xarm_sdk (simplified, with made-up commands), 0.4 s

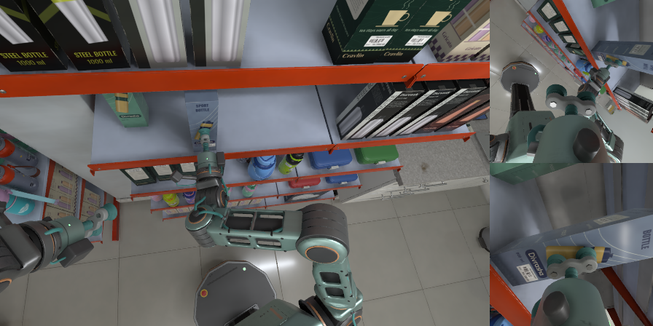R 659 -115 131, 94 -34 1, -1 0 100, 40. L 517 159 260, 20 -49 -85, 17 -83 52, 40. Camera 364 7 760, 25 -27 -93, -47 -87 13
right.set_servo_cartesian([658.9, -114.8, 131.2, 89.3, 0.0, 69.8])
right.set_gripper_position(850)
left.set_servo_cartesian([517.4, 159.1, 259.9, 148.3, -4.5, 14.6])
left.set_gripper_position(850)

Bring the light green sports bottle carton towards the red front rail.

right.set_servo_cartesian([600.7, -121.1, 131.1, 89.4, 0.0, 69.8])
left.set_servo_cartesian([586.0, 137.3, 234.5, 131.0, -4.9, 19.7])
